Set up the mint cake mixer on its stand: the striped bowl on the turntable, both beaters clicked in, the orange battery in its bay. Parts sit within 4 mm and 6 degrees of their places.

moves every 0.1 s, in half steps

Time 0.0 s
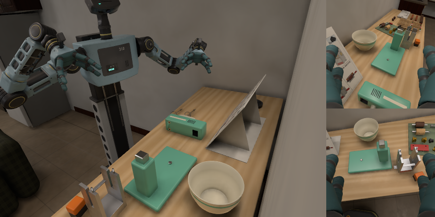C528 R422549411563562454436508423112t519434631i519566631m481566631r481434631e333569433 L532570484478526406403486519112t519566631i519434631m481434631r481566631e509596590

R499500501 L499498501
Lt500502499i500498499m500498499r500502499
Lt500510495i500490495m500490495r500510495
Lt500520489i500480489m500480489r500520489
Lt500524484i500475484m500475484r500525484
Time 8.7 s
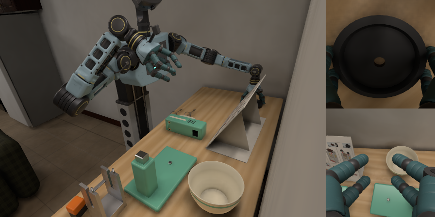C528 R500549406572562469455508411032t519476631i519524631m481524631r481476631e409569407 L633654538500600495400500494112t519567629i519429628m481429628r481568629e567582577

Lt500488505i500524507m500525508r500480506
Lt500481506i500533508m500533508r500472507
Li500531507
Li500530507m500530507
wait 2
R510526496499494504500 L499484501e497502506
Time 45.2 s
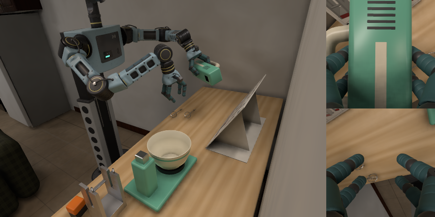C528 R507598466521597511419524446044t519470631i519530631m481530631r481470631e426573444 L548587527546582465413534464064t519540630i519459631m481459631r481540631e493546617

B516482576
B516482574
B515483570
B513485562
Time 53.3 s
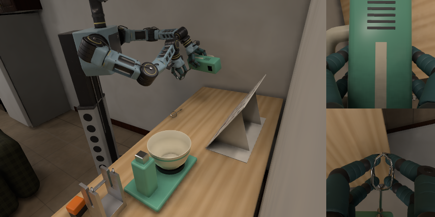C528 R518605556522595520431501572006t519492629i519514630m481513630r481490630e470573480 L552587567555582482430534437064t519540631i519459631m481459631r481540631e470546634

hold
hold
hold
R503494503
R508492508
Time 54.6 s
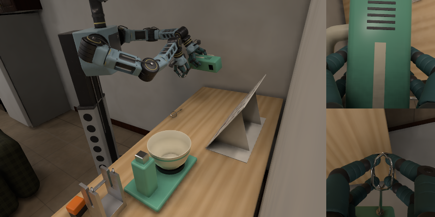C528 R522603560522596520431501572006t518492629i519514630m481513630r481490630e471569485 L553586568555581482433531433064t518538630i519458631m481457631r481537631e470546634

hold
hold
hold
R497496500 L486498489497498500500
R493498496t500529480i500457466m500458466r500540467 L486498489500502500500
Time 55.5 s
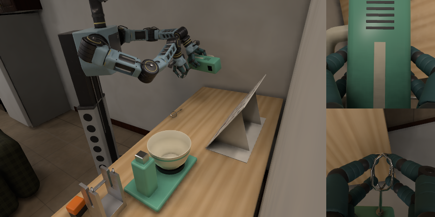C528 R520603558522595520431501572011t519490630i519517631m481515631r481487630e471571483 L551587567554582482430533437064t519538630i519458631m481458631r481538631e470546634

Rt500480500i500517500m500517500r500483500
R496500496t500477500i500519500m500519500r500480500
Rt500484501i500512500m500514500r500485501
Rt500495501i500502500m500504500r500494500
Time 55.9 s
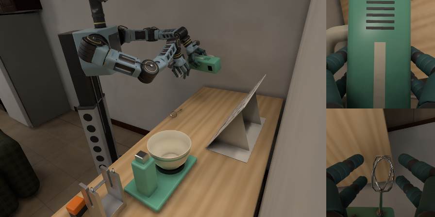C528 R520603558522595520431501572047t519469630i519532631m481532631r481470631e470571483 L552587567555582482430533437064t519538630i519458631m481458631r481538631e470546634

Rt500501501m500498500
R494494497r500501500
R490470493t500501500
R484444487t500499500i500500501m500500501r500499500
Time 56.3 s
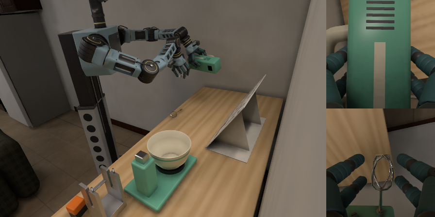C528 R520601558522595520431501572043t519471631i519530631m481530631r481471631e471571483 L552587567555582482430533437064t519538630i519458631m481458631r481538631e470546634

R477420480t500499500i500501500m500501500e518468484
R475412475e521462479
R470434465496498501500e518468473
R469468452492496506500e514476463
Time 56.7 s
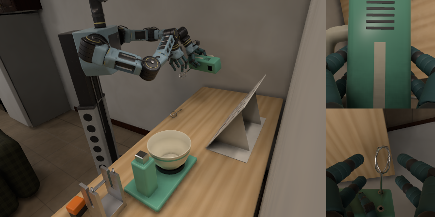C528 R516589554522595520431501572044t519470631i519530631m481530631r481470631e473566479 L552587567555582482430533437064t519538630i519458631m481458631r481538631e470546634

R463522432484490513500e506494446
R459566414479486518500
R458602401477484523500
R455624395475482525500i500499500
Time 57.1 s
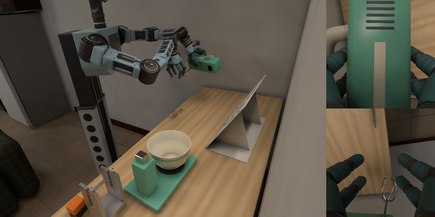C528 R510600541512599511425502567045t519470631i519531631m481531631r481470631e473567470 L552587567555582482430533437064t519538630i519458631m481458631r481538631e470546634

R456636394473482524500
R455640398473482524500
R458642404475484523500
R460640412477486520500
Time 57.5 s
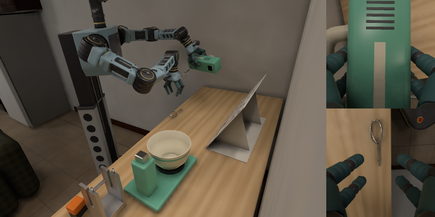C528 R504623524499600497419501559044t519470631i519530631m481531631r481470631e468574460 L552587567555582482430533437064t519538630i519458631m481458631r481538631e470546634

R472622432482488516500
R480596455
R489560477494496506500
hold
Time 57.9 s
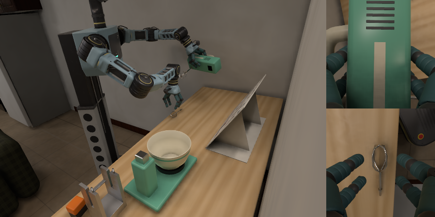C528 R501638517493599490417500555044t519470631i519530631m481531631r481470631e464579457 L552587567555582482430533437064t519538630i519458631m481458631r481538631e470546634

hold
R497500497
hold
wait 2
R499516499
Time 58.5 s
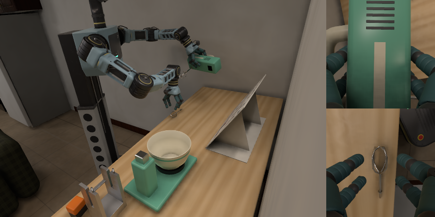C528 R501639517493599490417500555044t519470631i519530631m481531631r481470631e464579457 L552587567555582482430533437064t519538630i519458631m481458631r481538631e470546634

R499532499500500497500
R499550499
R497556497t500505500i500495500m500495500r500504500
R497554497
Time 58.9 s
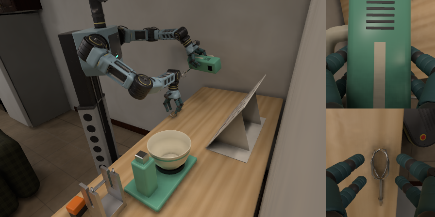C528 R501647517494599490417500555040t519472631i519528631m481529631r481471631e463581458 L552587567555582482430533437064t519538630i519458631m481458631r481538631e470546634

R497548497t500505500i500495500m500495500r500504500 Lt500457483i501565464m501565464r501439464
R497532497t500505500i500495500m500495500r500504500
Rt500505500i500495500m500495500r500504500
Rt500505500i500495500m500495500r500504500
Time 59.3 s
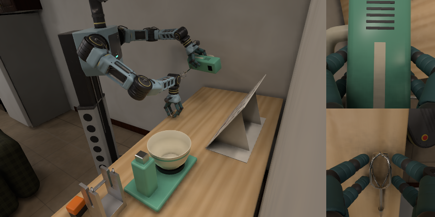C528 R501652517494599490417500555028t519478631i519523631m481523631r481475631e462582460 L552587567555582482430533437064t518538630i519458631m481458631r481538631e470546634

R497500500t500505500i500495500m500495500r500504500
Rt500505500i500495500m500495500r500504500
Rt500505500i500495500m500495500r500504500
Rt500505500i500495500m500495500r500504500
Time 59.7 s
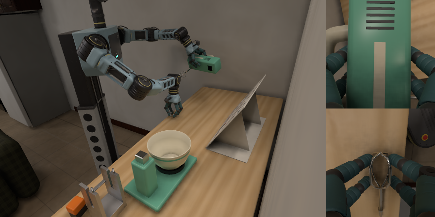C528 R501652517494599490417501555017t519484631i519517631m481518631r481480631e462582460 L552587567555582482430533437064t518538630i519458631m481458631r481538631e470546634

Rt500505500i500495500m500495500r500504500
Rt500505500i500495500m500495500r500504500
Rt500499500i500501500m500495500r500499501
Rt500499500i500501500m500498500
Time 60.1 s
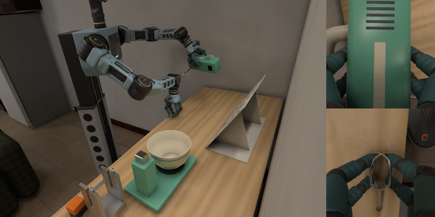C528 R501652517494599490417501555013t519486632i519515631m481514631r481482631e462582460 L552587567555582482430533437064t518538630i519458631m481458631r481538631e470546634

Rt500516492i500476488m500478489r500523490
Rt500532481i500457469m500459469r500543471
Rt500538470i500450450m500453450r500550451
R496484499t500536472m500454452r500547454
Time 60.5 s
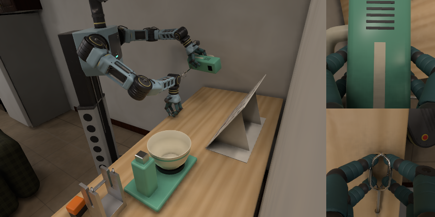C528 R501652517494599490417501555006t519490629i519512630m481509630r481487630e462582460 L552587567555582482430533437064t518538630i519458631m481458631r481538631e470546634

R496460499r500547455
R497428497t499535474i500452451m500455453
R497396497
R499368499
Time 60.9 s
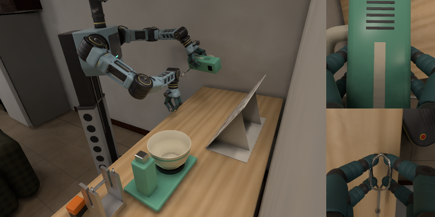C528 R501640517494599490417501555006t519490629i519512630m481509630r481487629e463580457 L552587567555582482430533437064t518538630i519458631m481458631r481538631e470546634

R497344503
R499330507503500497500e545420483
R499322513504502496500e555388482
R499322521508504494500e558362484
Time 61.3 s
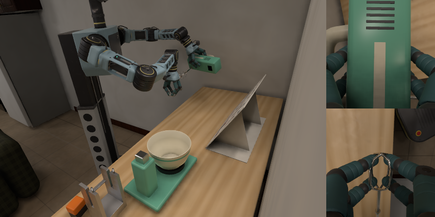C528 R501614518497600492417502555006t519490629i519512630m481509630r481487629e469569454 L552587567555582482430533437064t518538630i519458631m481458631r481538631e470546634

R499328533511508492500e548360492
R500350548518512487500e537374506
R501384566524516482500e523412511
R506422588530518476500e516450524
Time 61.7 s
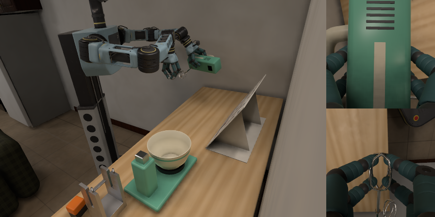C528 R502591527504600502421502561006t519490629i519512630m481509630r481487629e476549453 L552587567555582482430533437064t518538630i519458631m481458631r481538631e470546634

R511454605535520470500
R518486609535520470500
R528520602531518475500
R534538582521512482500 Li501565464m501565464r501439464
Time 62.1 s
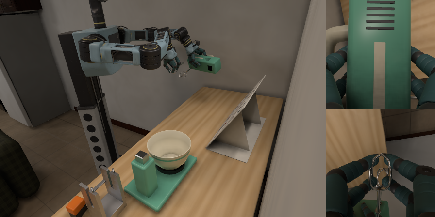C528 R506589544520596517428502570006t519490629i519512630m481509630r481487629e478547460 L552587567555582482430533437064t518538630i519458631m481458631r481538631e470546634

R535540561 Li501565464m501565464r501439464
R530530538 Li501565464m501565464r501439464
R517516520i500452450r500546456 Li501565464m501565464r501439464
Li501565464m501565464r501439464
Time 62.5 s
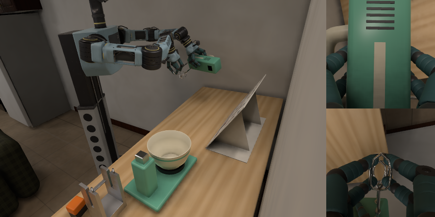C528 R511594551523595520429502571006t519490629i519512630m481509630r481487629e478550466 L552587567555582482430533437064t518538630i519458631m481458631r481538631e470546634

Li501565464m501565464r501438464
R497500497501500499500 Li501565464m501565464r501438464
Li501565464m501565464r501439464
R499498499 Li501565464m501565464r501439464
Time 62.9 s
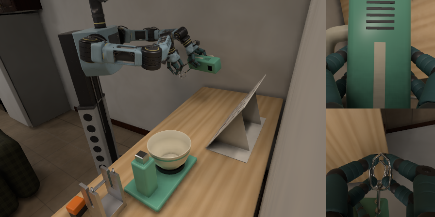C528 R511594551523595521429502571006t519490629i519512630m481509630r481487629e478550466 L552587567555582482430533437064t518538630i519458631m481458631r481538631e470546634

R506498503499500501500 Li501565464m501565464r501439464
R513496507497500503500 Li501565464m501565464r501438464
R518494513494500503500 Li501565464m501565464r501438464
R518492516 Li501565464m501565464r501439464
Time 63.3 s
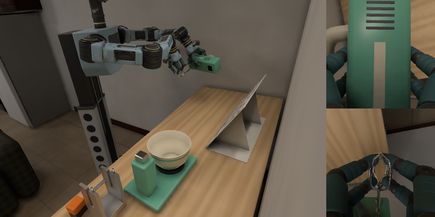C528 R514594553522596519429502571006t519490629i519512630m481509630r481487629e479550469 L552587567555582482430533437064t518538630i519458631m481458631r481538631e470546634

R513492513 Li501565464m501565464r501439464
Li501565464m501565464r501439464
R500496500501500499500 Li501565464m501565464r501438464
Li501565464m501565464r501438464
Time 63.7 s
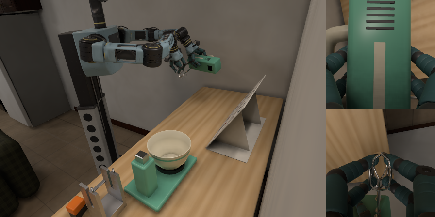C528 R515593554522596518429503571006t519490629i519512630m481509630r481487629e479549472 L552587567555582482430533437064t518538630i519458631m481458631r481538631e470546634

Li501565464m501565464r501438464
Li501565464m501565464r501439464
R499496501 Li501565464m501565464r501439464
R504492507t500534475i500452449 Li502565464m501565464r501438464
R510490510 L494494497i502565464m502565464r502438464
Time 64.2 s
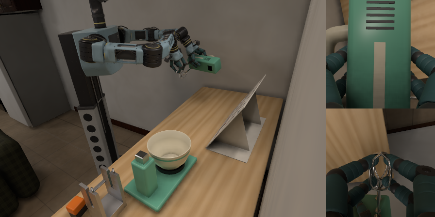C528 R516593555522596518429503571006t519490629i519512630m481509630r481487629e479549472 L552587567555582482430533437064t518538630i519458631m481458631r481538631e470546634

R513490513 L494494497500496497500i502565464m502565464r502439464
R514490511 L493496496500492494500i502565464m502565464r502439464
R514490511 L492496494500490494500i502565464m502565463r502439464
R514490511 L492496494500488494500i502565464m502566463r502439464
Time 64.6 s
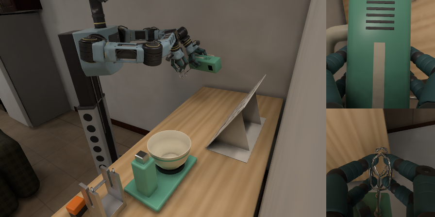C528 R518592557522596518429503571006t519490629i519512630m481509630r481487629e479548475 L552587568556581483432535436064t518538630i519458631m481457631r481538631e470546634

R514488514 L489496492500488494500i502565464m502566464r502439465
R514488514t500535473i500452451m500455452r500546455 L489496489499488496500
hold
hold
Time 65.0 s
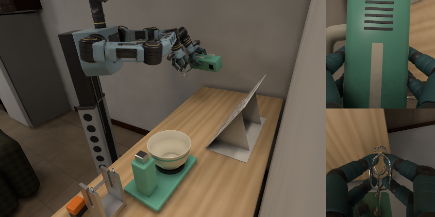C528 R519592558521596518429503571006t519490629i519512630m481509630r481487629e479547477 L553586568558580485434536434064t518536630i519456631m481455631r481535631e470546634

hold
hold
R510490507 L483500486499488496500
R513490510
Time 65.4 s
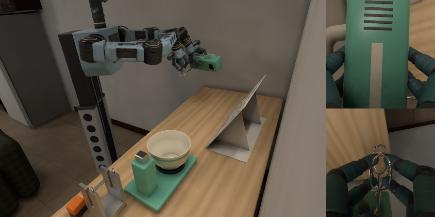C528 R520592558522596518429503571006t519490629i519512630m481510630r481487629e479547477 L553586568558580485434536434064t518536629i519455631m481455631r481535631e470546634

R513490513 L484500487497486494500
R513488513 L484500487497486494500
hold
L480500483499486496500
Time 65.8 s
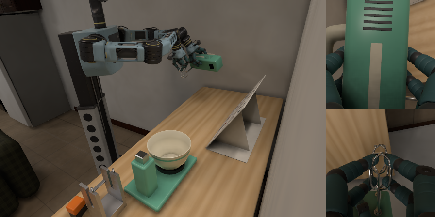C528 R520592559522596518429503570006t519490629i519512630m481510630r481487629e479547478 L554586569559579485435536433064t518535629i519455631m481454631r481534631e470546634

hold
hold
hold
hold
R501494501 L480500483499494499500
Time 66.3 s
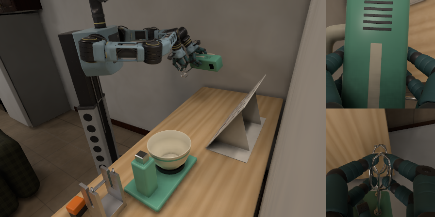C528 R520591559522596518429503570006t519490629i519512630m481510630r481487629e479547478 L554586569559580485435536433064t518535629i519454631m481453631r481534631e470546634

R493496493t500528481i500458466m500461467r500540469 L482500484499500501500
R486500486t500511495i500483492m500484492r500516493 L482500484500506503500
R480502483t500499500i500501500m500501500r500499500 L486498489500506503500
R483502486t500497500i500503500m500503500r500497500 L490496493501504501500
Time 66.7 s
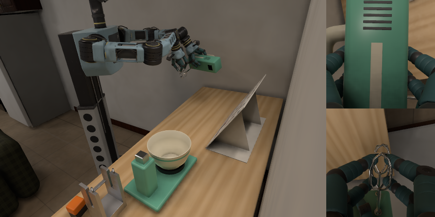C528 R518592557522596518429503571008t519489629i519513630m481511630r481486630e479547476 L552587567555581482430534437064t518536629i519455631m481455631r481536631e470546634

Rt500495500i500505500m500505500r500495500
Rt500483501i500517500m500518500r500484500 L497494500
Rt500481501i500519500m500520500r500481500
R496498496t500487501i500513500m500516500r500487501
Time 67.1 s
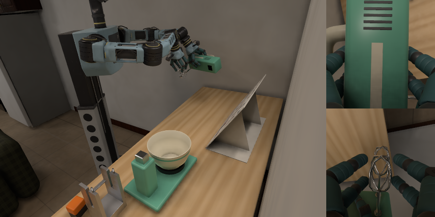C528 R518592557522596519429503571039t519472630i519528630m481527630r481471630e479548475 L552587567555582482430534437064t518536629i519455631m481455631r481536631e470546634

R494494494i500505501m500506501r500496501
R492474492t499500501i500499501
R486448489t499493501i500507501m500506501r500494501
R480420483t500490500i500510500m500510500r500491500
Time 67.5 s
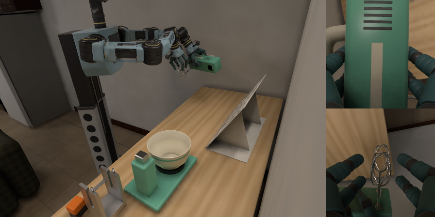C528 R517588556522596519429503571048t518467631i519532631m481532631r481468631e479547474 L552587567555581482430534437064t518536629i519455631m481455631r481536631e470546634

R476402482500498500500r500491500
R476390476496490499500
R477390469492480497500t500498500
R476408456484462496500
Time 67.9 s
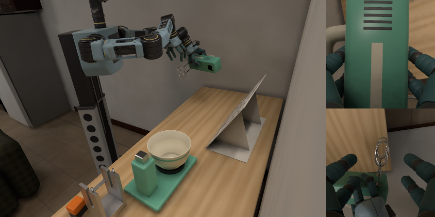C528 R514571552522596518425505566063t519460631i519540631m481540631r481461631e480539471 L552587567555581482430534437064t518536629i519455631m481455631r481536631e470546634

R475432446477448494500
R473460436470434493500 L496494499500500500500
R472482432466426492500
R473500428465422490500
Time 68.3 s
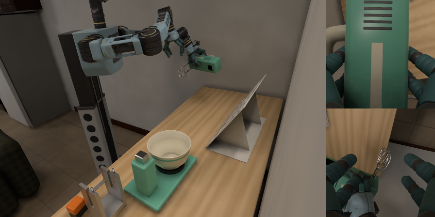C528 R510564542521597511407517534064t519460631i519540631m481540631r481461631e479534466 L552587567555582482430534437064t518536629i519455631m481455631r481536631e470546634

R473514428465420490500
R473522431466420492500e490488448
R476526434466424492500e487478448
R477524443470436493500
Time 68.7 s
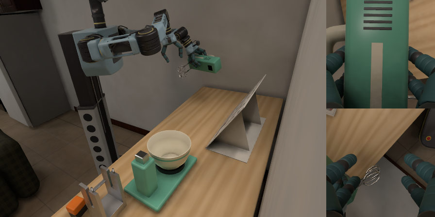C528 R507567532524597503403524493064t519460631i519540631m481540631r481461631e478532458 L552587567555582482430534437064t518536629i519455631m481455631r481536631e470546634

R482520456477452494500
R487512473486472497500
hold
hold
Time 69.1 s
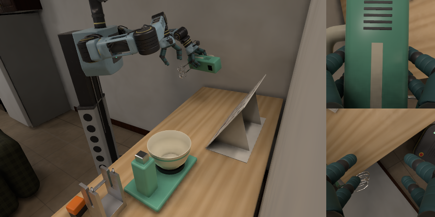C528 R505570527526597499408524470064t519460631i519540631m481540631r481461631e477530454 L552587567555582482430534437064t518536629i519455631m481455631r481536631e470546634

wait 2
L494492497
hold
L494492497
L494492497
L494492497
L494492497
hold
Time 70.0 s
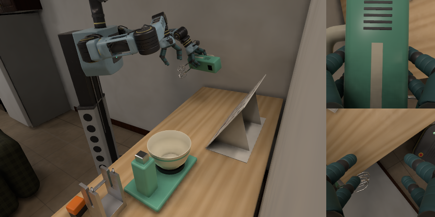C528 R505570527526597498408524470064t519460631i519540631m481540631r481461631e477530454 L552587567555582482430534437064t518536629i519455631m481455631r481536631e470546634

hold
B499498499
B497494498
B494486496
B491478494
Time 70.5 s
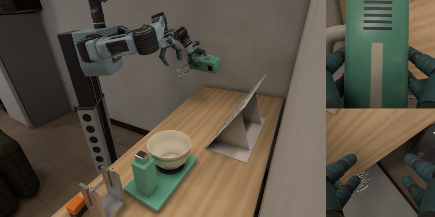C528 R504570525526597498408524470064t519460631i519540631m481540631r481461631e475530451 L551587564555582482429533438064t518536629i519455631m481455631r481536631e469546631

B488471491
B485464489
B482458487
B479452485
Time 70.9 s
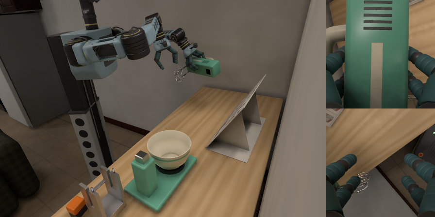C528 R497570507526597497407524473064t519460631i519540631m481540631r481461631e465530434 L545586545554582480428534440064t518536629i519455631m481455631r481536631e466546614

B476447483
B474442482
B473439481
B472436480
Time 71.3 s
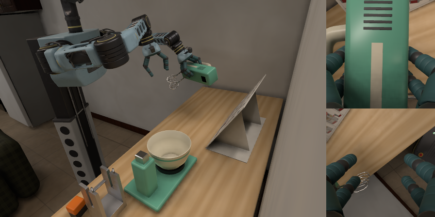C528 R483570479526597496405524478064t519460631i519540631m481540631r481461631e448530408 L533586514553582478425534444064t518536629i519455631m481455631r481536631e458546588

B471434479
B470432479
B470432479
B470432479
